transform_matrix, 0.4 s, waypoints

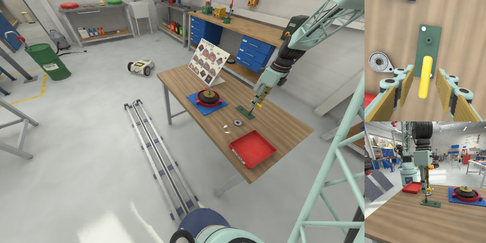R 835 170 130, -2 1 -100, 91 -42 -2, 45. Base. Camera 43 252 696, 52 34 -78, 55 -83 0
matrix: 0.424 0.906 -0.019 0.835 0.906 -0.424 0.013 0.170 0.004 -0.023 -1.000 0.130; gripper: 0.045
base: 0.000 0.000 0.000

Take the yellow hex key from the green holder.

matrix: 0.424 0.905 -0.016 0.836 0.906 -0.424 0.014 0.170 0.006 -0.020 -1.000 0.124; gripper: 0.005
